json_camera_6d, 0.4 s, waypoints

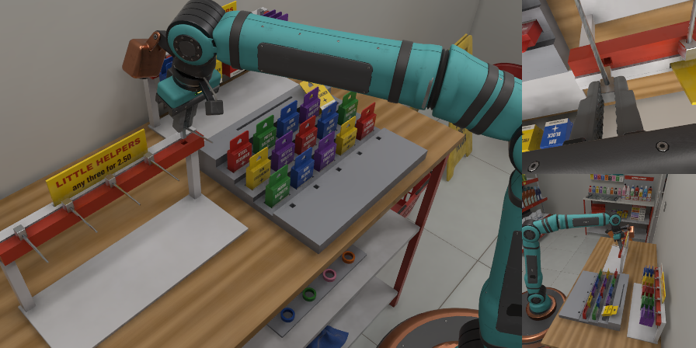R -151 -99 1003, -23 56 79, -69 48 -54, 13. Camera 854, 2 -74 -68
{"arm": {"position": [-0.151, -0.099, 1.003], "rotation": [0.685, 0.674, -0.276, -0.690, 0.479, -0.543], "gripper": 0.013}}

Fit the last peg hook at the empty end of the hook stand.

{"arm": {"position": [-0.151, -0.092, 1.009], "rotation": [0.685, 0.674, -0.276, -0.690, 0.479, -0.542], "gripper": 0.000}}
